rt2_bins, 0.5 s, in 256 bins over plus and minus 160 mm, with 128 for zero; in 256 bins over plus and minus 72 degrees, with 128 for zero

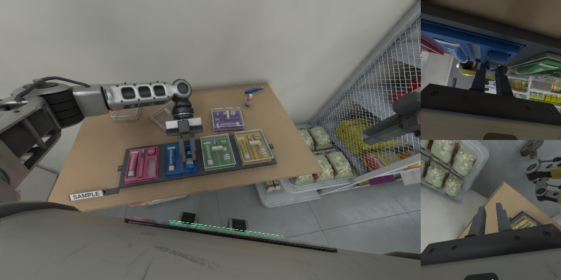R 365 -377 136, 7 16 -98, -91 42 0, 21. L 304 100 26, -79 -23 -57, 28 -96 0, 20. Base. Head 7 56. Camera 110 8 431, 55 7 -83, 12 -99 0

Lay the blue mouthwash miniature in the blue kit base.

0 128 128 128 128 128 128 205 128 128 126 128 128 128 216 128 128 128 128 128
